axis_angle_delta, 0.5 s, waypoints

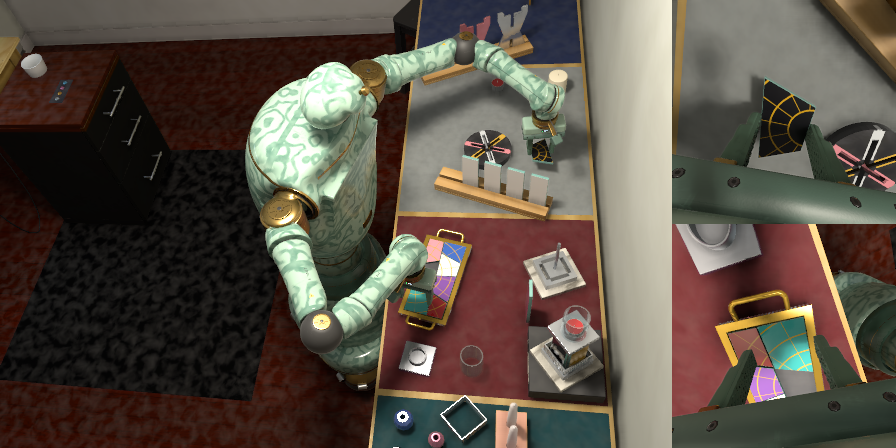R 384 -197 73, 1 0 -100, -100 -7 -1, 65. L 542 373 68, -1 0 -100, -91 -41 0, 51. Base. Camera 801 -943 1635, -37 46 -81, 89 43 -17

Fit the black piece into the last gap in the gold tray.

right position: 1.3 -11.3 4.5; rotation: -0.51 0.81 -0.28 0.1
left position: -2.3 -6.8 11.5; rotation: 0.35 0.79 -0.51 0.2; gripper: 4.5
base: 0.0 0.0 0.0
